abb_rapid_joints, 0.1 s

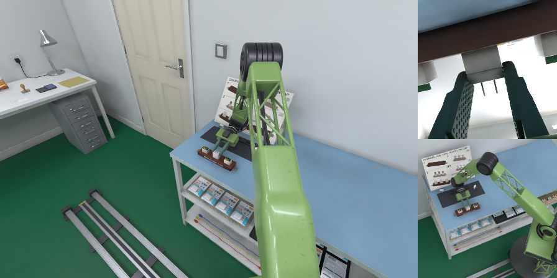R joints 9 56 98 34 92 14, 729 29 849, -67 67 -33, -71 -71 -1, 33. Torso joints 593. Head -9 39. Camera 23 181 1526, 77 -12 -63, -16 -99 0
MoveAbsJ [9.0,56.0,98.0,33.8,92.4,14.5], vmax, fine, tool0;
g_MoveTo 32.9;
Set_torso [593.3];
Set_head [-9.2,38.9];

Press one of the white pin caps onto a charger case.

MoveAbsJ [8.9,56.2,98.1,33.7,91.4,14.5], vmax, fine, tool0;
g_MoveTo 21.4;
Set_torso [592.1];
